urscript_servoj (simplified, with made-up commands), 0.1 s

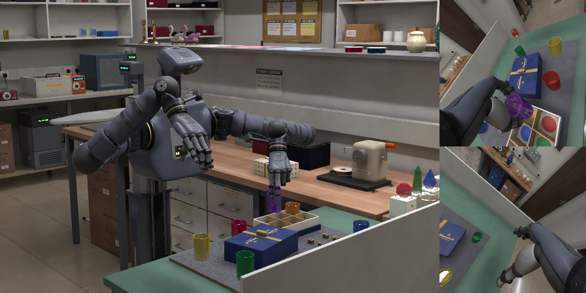R joints 85 54 -45 102 69 -102 36, 549 -308 356, 0 0 -100, 100 0 0, 96, tips 15 -12 123, 21 106 124, 4 106 125, -13 107 122, -28 104 102. L joints 75 47 -69 121 69 -71 29, 482 88 172, 0 0 -100, -72 69 0, 45, tips 15 -14 124, 24 -74 126, 7 -74 126, -10 -42 56, -22 -42 51. Torso joints 691. Base. Camera 1796 -1343 737, -73 66 -21, 67 74 -1
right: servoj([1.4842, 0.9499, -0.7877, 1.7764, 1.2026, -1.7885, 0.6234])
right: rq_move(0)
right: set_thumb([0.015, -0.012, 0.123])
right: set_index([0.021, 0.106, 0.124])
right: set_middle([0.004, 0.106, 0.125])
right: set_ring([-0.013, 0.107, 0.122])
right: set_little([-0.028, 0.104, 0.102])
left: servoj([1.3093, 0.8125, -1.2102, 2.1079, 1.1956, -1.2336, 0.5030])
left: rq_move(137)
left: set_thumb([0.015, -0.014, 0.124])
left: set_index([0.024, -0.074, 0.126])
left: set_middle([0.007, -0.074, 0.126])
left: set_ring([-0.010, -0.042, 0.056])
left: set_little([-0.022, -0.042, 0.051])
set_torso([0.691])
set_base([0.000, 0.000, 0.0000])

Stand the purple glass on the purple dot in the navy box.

right: servoj([1.4880, 0.9482, -0.7877, 1.7742, 1.2027, -1.7918, 0.6223])
left: servoj([1.3102, 0.9550, -1.2053, 2.0913, 1.3074, -1.1619, 0.3374])
left: rq_move(175)
left: set_thumb([0.016, -0.026, 0.123])
left: set_index([0.023, -0.069, 0.125])
left: set_middle([0.006, -0.069, 0.124])
left: set_ring([-0.010, -0.042, 0.057])
left: set_little([-0.021, -0.042, 0.051])
set_torso([0.690])
set_base([0.000, 0.000, -0.0001])
